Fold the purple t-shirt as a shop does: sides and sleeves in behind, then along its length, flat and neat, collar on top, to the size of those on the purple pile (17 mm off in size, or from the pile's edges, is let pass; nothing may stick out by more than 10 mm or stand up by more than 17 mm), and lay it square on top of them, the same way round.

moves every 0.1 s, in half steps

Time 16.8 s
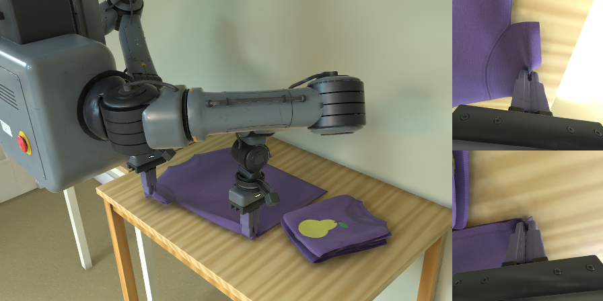C528 R502691497495600495427493432005e540586446 L436685541497600497426495432004e423574603

R506488504494502506500 L516466514496500504500
R506488506492500508500 L518464518496500506500
R508488508492500508500 L524464522496500506500
R510488508494500508500 L528468524494500506500
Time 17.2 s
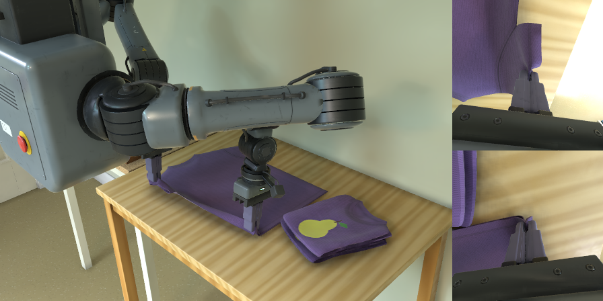C528 R504688498490599490427486433005e540584447 L440677545493600494427491433004e418567605

R510490508494500508500 L532470528494500506500
R510490510492500508500 L536472532494500506500e482474504
R512490512492500508500 L540474536494500506500
R516492514492500508500 L544478540496500506500
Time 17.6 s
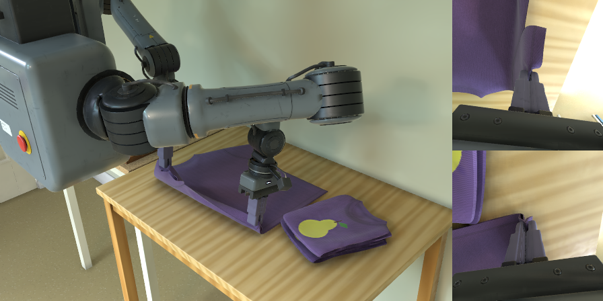C528 R506685500483597485428478434005e539583450 L448670552489599489427484434004e413562606

R516494512492500510500 L546486542496500506500
R514496514492500510500 L548492542494500506500
R516498514490500508500 L548496542494500506500
R516500514492500508500 L546502542494500508500
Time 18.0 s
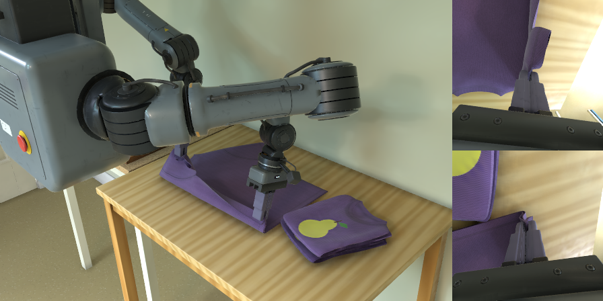C528 R509684503477595478430468436005e539583456 L458668561484598485428478434004e414562605

R514502512492500508500 L546510542494500506500
R514502510492500508500 L542514536496500506500
L524508522498500504500
R502502502498500502500 L508502508
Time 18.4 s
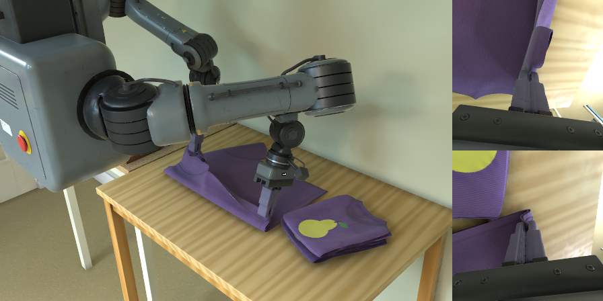C528 R512684506472592474432462438005e538583460 L467670569479596481429472435004e419564603

L500502500
hold
hold
hold
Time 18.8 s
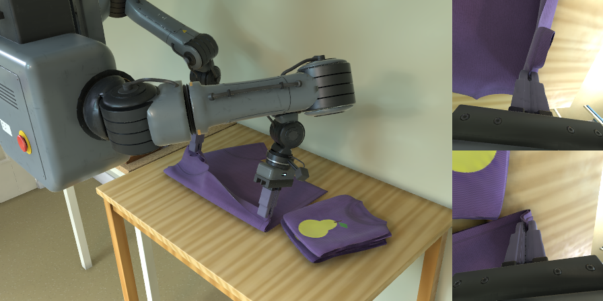C528 R512685506471592473432461438005e538583461 L467670569480596481429472435004e419564603

hold
hold
hold
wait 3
R506500504498500504500 L516510514496500502500
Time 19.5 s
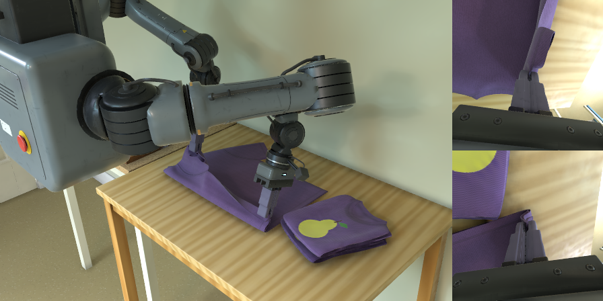C528 R512685506471592473432461438005e538583461 L467670569479596481429472435004e419564603

R510500508496500508500 L532520526494500506500
R512502510494500508500e494496528 L534526530494500508500
R510506508492500508500e492494536 L530528526496500506500
R506508508492500506500e492494536 L524532522496500504500
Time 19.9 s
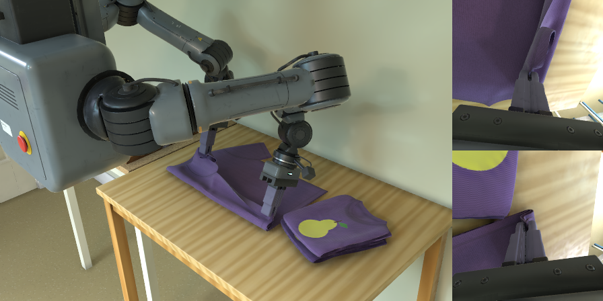C528 R514686508465588469435453440005e537583467 L474676575475594477431466437004e426569599

R506510506494500506500e490496532 L522530520496500504500
R506508504496500506500 L516532516496500504500e522540488
R504506504494500506500 L514530512496500504500
R502508502494500506500 L510530508496500504500
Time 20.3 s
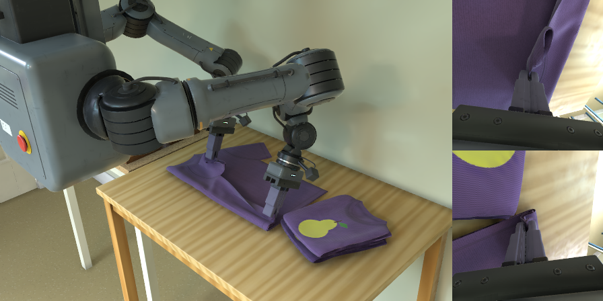C528 R515687509461585465437448443005e535583473 L477683579472592474432461438004e432577596

R502510502496500506500 L506528506498500504500
R502508500496500504500 L504524504498500502500
R502506500496500504500 L504520502498500502500e510522492
R500504502 L502518502e504526492
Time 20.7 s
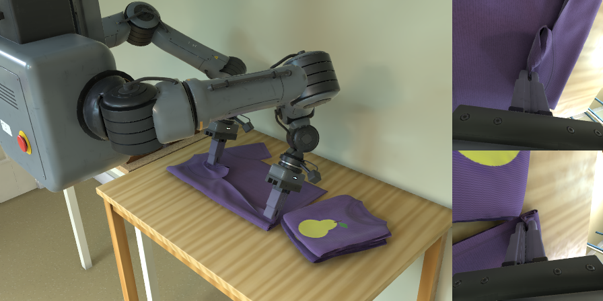C528 R516689509458583463439444444005e534585476 L478688579470591472433459439004e435582593

R500504500498500502500 L500514500498500502500e504524496
L500508500
hold
hold
hold
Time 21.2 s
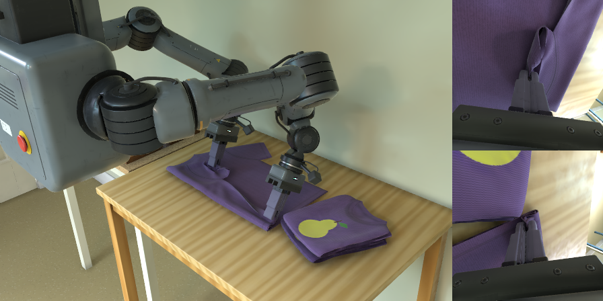C528 R516689509458582462439443444005e533586477 L478690579469591471433458439004e436585592

R500500500500500500511 L498500500500500500513
hold
R500498500 L500498500
hold
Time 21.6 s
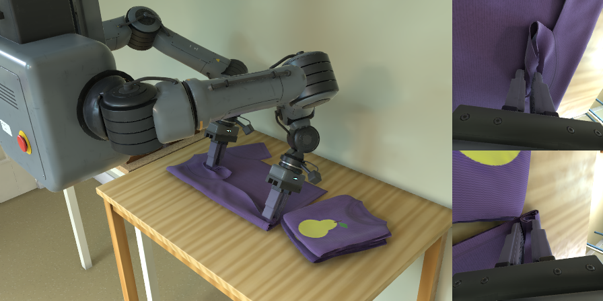C528 R516689509458582462439443444016e533586477 L478690579469591471433458439017e435585592

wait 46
R500500500500500500514 L500500500500500500516
R500498500 L500498500
R500494500 L500496500
R502494502 L502496502
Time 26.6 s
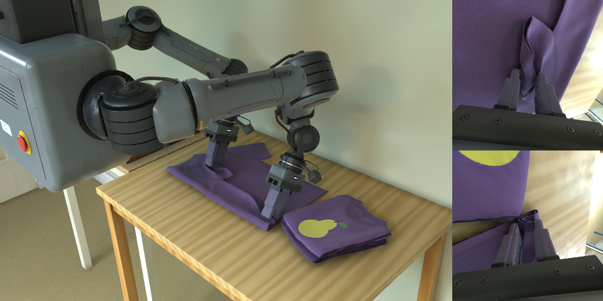C528 R516689509458582462439443444030e533585477 L478689579469591471433458439032e435585592

R504496504 L504496504
R508498506502500498500 L506496506502500498500
R512498510504498494500 L508498508504500496500
R514500514506498492500 L510500510506500496500
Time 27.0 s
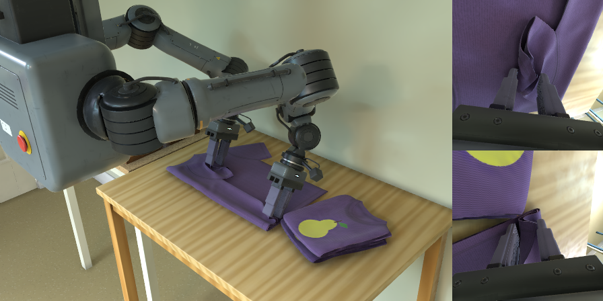C528 R517688510460584463438445443030e533585477 L479689581470592473432460438033e435584592

R518500518508500490500 L514500512506500494500
R522498518510500490500 L516500514506500492500
R524498522512500488500 L518498516508500490500
R526498524512500486500 L520498518510500490500
